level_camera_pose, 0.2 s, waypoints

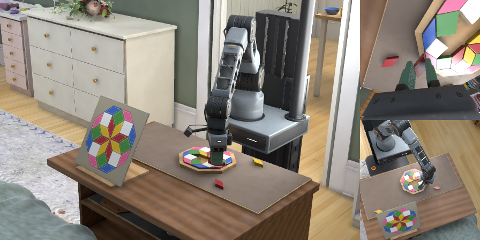R 134 794 1669, -1 100 -1, -5 1 100, 24. Camera 861, 0 36 93, 100 -1 0
R533699667499600499495501600024

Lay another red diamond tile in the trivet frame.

R524699687499600499494500600018
